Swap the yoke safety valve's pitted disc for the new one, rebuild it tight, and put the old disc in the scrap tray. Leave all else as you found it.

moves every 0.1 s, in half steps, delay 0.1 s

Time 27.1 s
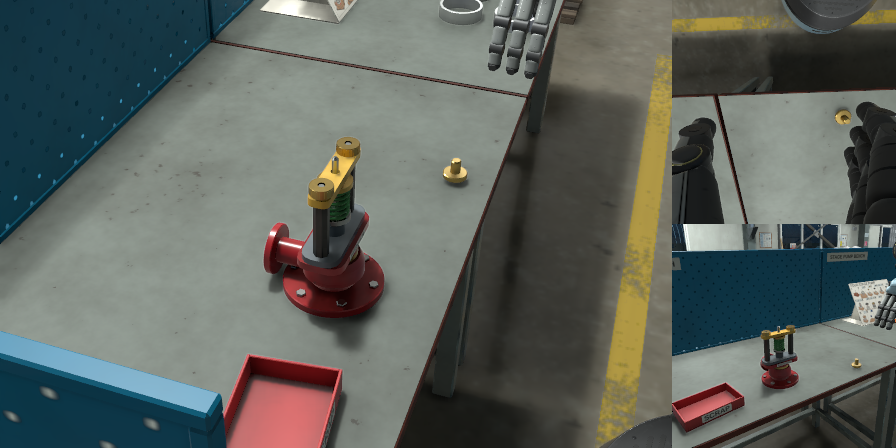C538 R583670600500600500459500409152t500408676i530590678m500590678r470590678e616494570

hold
Ri500503499r500503499
Ri500513494r500513494
Ri500520490r500520490
Ri500528482r500528482
Ri500522485r500522485
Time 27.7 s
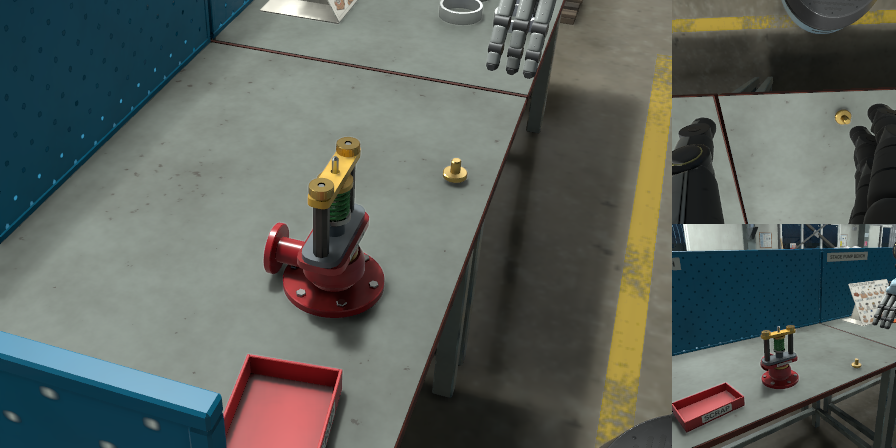C538 R583671600500600500458500409152t500408676i530609669m500590678r470609669e616494570

Ri500515489r500515489
Ri500508494r500508494
hold
hold
R495490494500502500500t500504500m500497500
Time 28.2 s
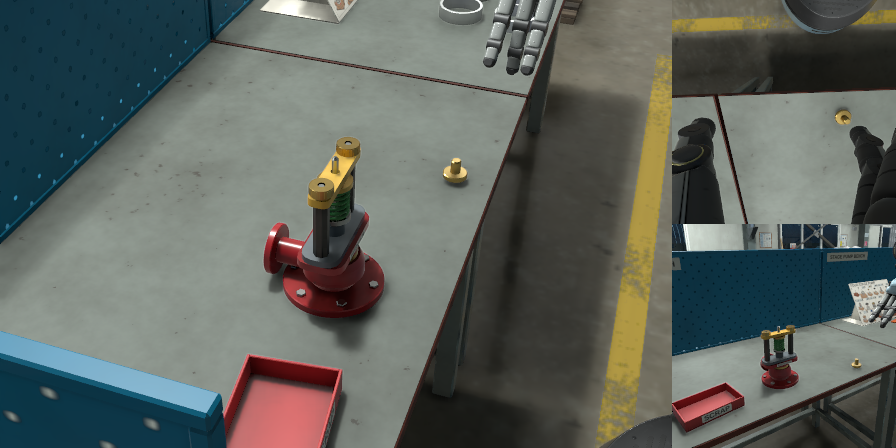C538 R583671600500600500458500409152t500407676i530624658m500590678r470624658e616494570

R487476483500506500500t500507500m500493500
R473462463500514500500t500510500m500490500
R454458441500522500500t500511500m500489500
R439462425500528500500t500510499m500490499
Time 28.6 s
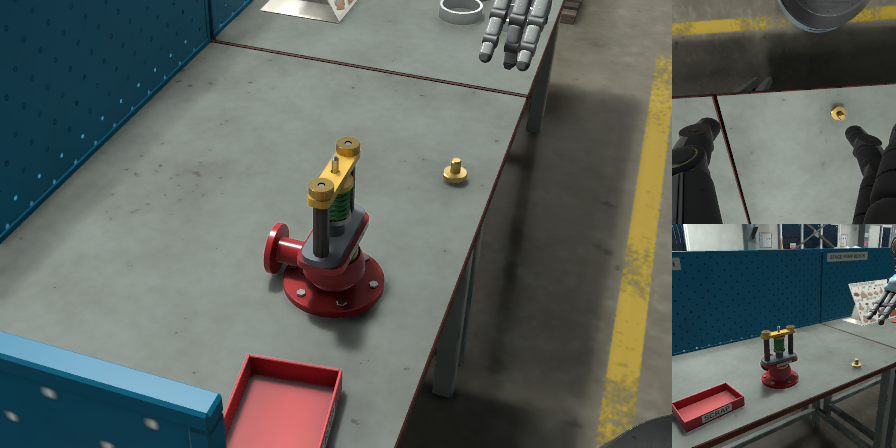C538 R580665595500600500452500412142t500416676i530623658m500581679r470623658e614489562

R435468417500532500500t500508499m500490499
R436472415500534500500t500507499m500490499
R436476415500532500500t500506500m500489500
R434480414500532500500t500507500m500489500
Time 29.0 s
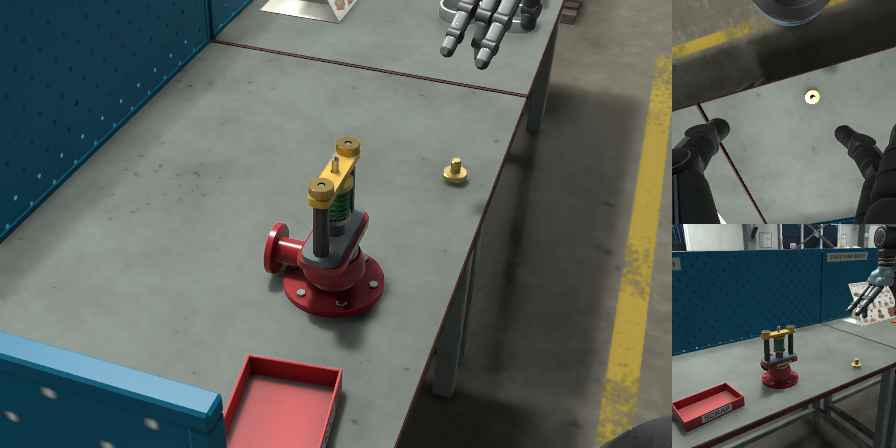C538 R567659578500600500433500426120t500426676i530623658m500568678r470623658e605484546

R433482416500532500500t500507500m500488500
R433482416500532500500t500508500m500488500
R433484416497532500500t500509500m500488500e461496421
R433486413497532500500t500509500m500488500e464498421
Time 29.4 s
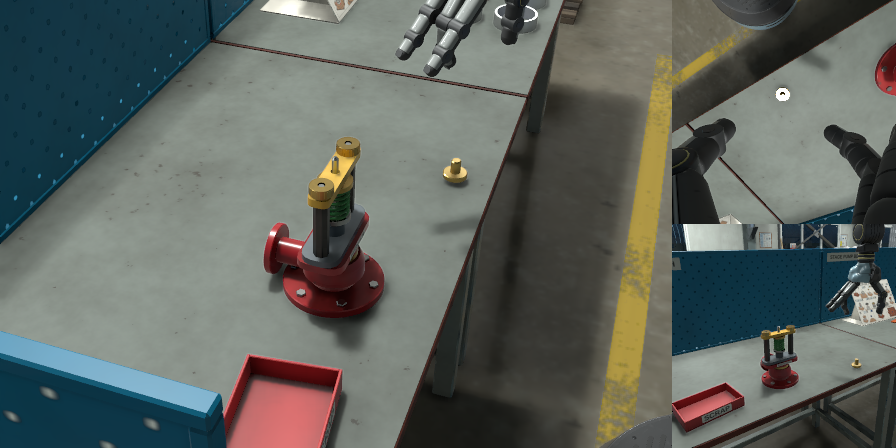C538 R553655561500600500418500443098t500433676i530623658m500555678r470623658e597482530

R433488413500532500500t500509500m500488500e465502422
R434488414500534500500t500509500m500488500e470504423
R433490416500534500500t500509500m500488500
R434492414500532500500t500509500m500489500
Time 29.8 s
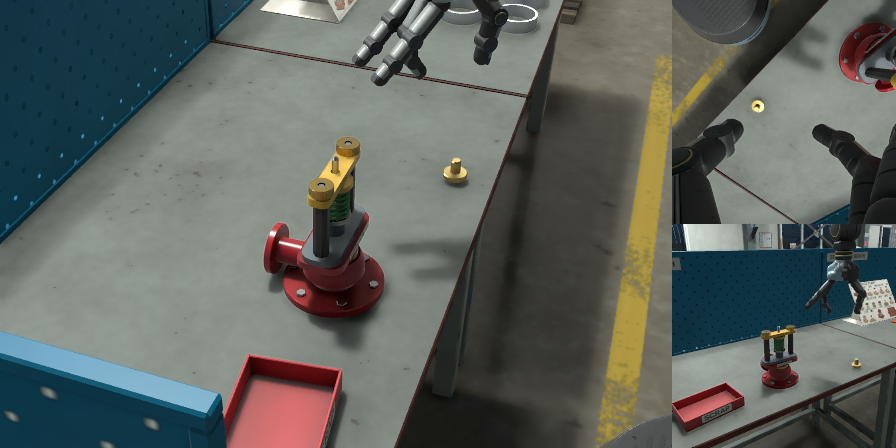C538 R539652543500600500406500465075t500443676i530623658m500541678r470623658e590483514

R434492414500532500500t500510500m500495500
R434494414499532502500t500511500m500496500
R433494416499532502500t500512500
R434498414500532500500t500512500
